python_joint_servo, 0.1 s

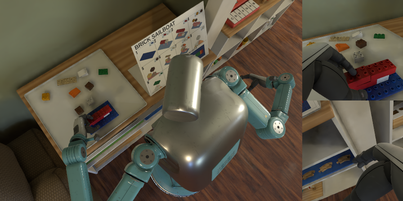R joints -53 -2 83 113 120 -93 -5, 77 -421 738, 26 79 -55, 76 -52 -40, 96, tips 15 -12 123, 21 106 124, 4 106 125. L joints 123 110 -94 139 104 -49 33, 428 292 843, -3 -57 -82, -100 8 -2, 21, tips 15 -21 124, 16 -71 125, 6 -43 73. Torso joints 78. Base. Camera 99 328 1823, 22 -29 -93, -69 -72 6
right.servo_j([-0.921, -0.039, 1.449, 1.968, 2.097, -1.615, -0.081])
right.gripper.move(0.096)
right.move_thumb(0.015, -0.012, 0.123)
right.move_index(0.021, 0.106, 0.124)
right.move_middle(0.004, 0.106, 0.125)
left.servo_j([2.155, 1.926, -1.640, 2.434, 1.821, -0.852, 0.575])
left.gripper.move(0.021)
left.move_thumb(0.015, -0.021, 0.124)
left.move_index(0.016, -0.071, 0.125)
left.move_middle(0.006, -0.043, 0.073)
torso.move(0.078)
base.move(0.000, 0.000, 0.000)

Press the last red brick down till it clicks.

right.servo_j([-0.922, -0.040, 1.451, 1.974, 2.099, -1.614, -0.077])
left.servo_j([2.136, 1.923, -1.675, 2.431, 1.799, -0.831, 0.564])
left.gripper.move(0.022)
left.move_index(0.015, -0.073, 0.125)
left.move_middle(0.006, -0.044, 0.074)
torso.move(0.077)
